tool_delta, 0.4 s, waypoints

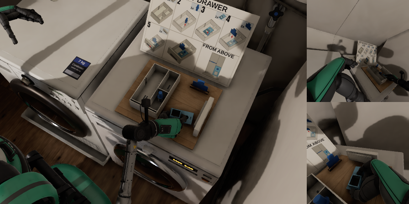R 60 945 458, 20 67 72, 96 0 -26, 26, tips 15 18 124, 16 76 125, 6 43 74, -10 40 66, -22 39 59. L -467 730 695, 71 44 -55, -66 12 -74, 96, tips 15 12 123, 21 -106 124, 4 -106 125, -13 -107 122, -28 -104 102. Base. Camera 978, -2 88 48, 100 2 0

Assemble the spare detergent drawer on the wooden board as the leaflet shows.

R500500500500500500492t500506500i499494500m500500499r500501499l500500500 Lt500500500i500500500m500500500 B500500500
